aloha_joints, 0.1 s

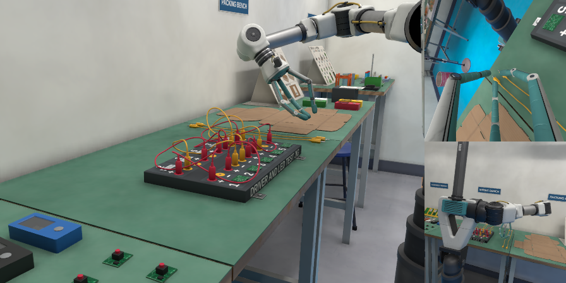R joints 108 53 -114 96 -58 106 -139, 366 -244 888, -67 2 -74, 74 1 -67, 24, tips 0 -18 200, 16 9 200, -16 9 200. Torso joints 253. Base. Camera 108 947 1102, 42 -87 -25, -90 -44 1
[1.886, 0.933, -1.994, 1.683, -1.005, 1.843, -2.432, 0.14, 0.000, -0.018, 0.200, 0.016, 0.009, 0.200, -0.016, 0.009, 0.200, 0.253, 0.000, 0.000, 0.000]

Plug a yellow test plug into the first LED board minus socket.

[1.821, 0.918, -2.027, 1.657, -1.032, 1.796, -2.446, 0.14, 0.000, -0.019, 0.200, 0.017, 0.010, 0.200, -0.016, 0.010, 0.200, 0.253, 0.000, 0.000, 0.000]
